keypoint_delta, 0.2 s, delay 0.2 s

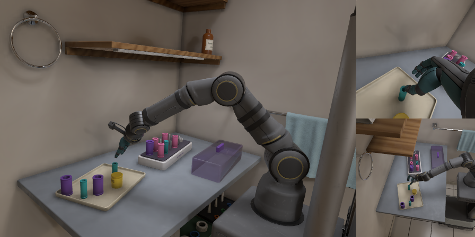R -211 359 871, -48 88 3, 6 0 100, 34, tips 13 16 105, 18 62 105, 3 62 106. Base. Camera 466, 1 23 97, 100 -6 0

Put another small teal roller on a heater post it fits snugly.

R491515487499499493498499502t500500500i500499500m500501500 B500500500
